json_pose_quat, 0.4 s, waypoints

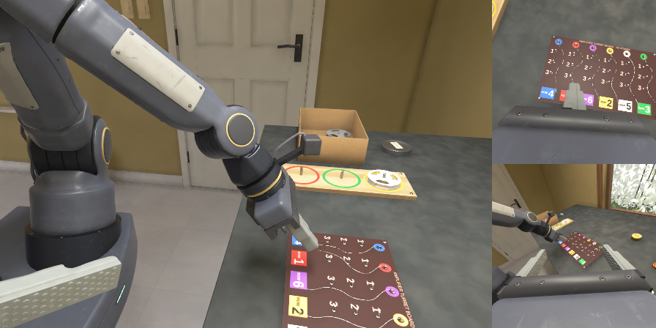R 366 -192 246, 57 76 -30, 77 -62 -13, 110. L 487 109 61, 58 2 -82, 2 -100 0, 0. Camera 423 -282 407, -9 88 -47, 100 10 0
{"right": {"position": [0.366, -0.192, 0.246], "rotation": [0.299, -0.744, -0.313, -0.509], "gripper": 0.110}, "left": {"position": [0.487, 0.109, 0.061], "rotation": [0.005, -0.953, -0.010, -0.302], "gripper": 0.000}}

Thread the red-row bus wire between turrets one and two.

{"right": {"rotation": [0.298, -0.744, -0.314, -0.510]}, "left": {"position": [0.494, 0.149, 0.068], "rotation": [0.006, -0.953, -0.011, -0.302]}}
